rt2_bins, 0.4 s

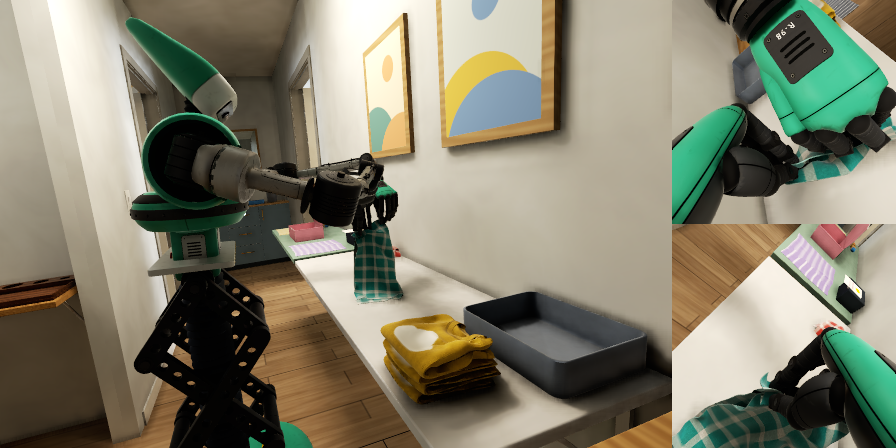R 460 56 204, 0 -1 -100, -4 100 -1, 0, tips 15 36 124, 21 51 126, 9 51 127, -13 47 122, -27 49 109. L 554 71 231, 0 0 -100, -6 100 0, 0, tips 16 -43 125, 22 -53 126, 4 -48 125, -12 -47 122, -27 -49 110. Base. Camera 102 -948 408, 27 95 -16, 95 -29 -9

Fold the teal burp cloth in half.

0 128 152 109 128 128 128 255 128 128 128 128 128 128 128 128 128 128 128 128 128 128 128 127 153 109 128 128 128 255 128 128 128 128 128 128 128 128 128 128 128 128 128 128 128 128 128 128
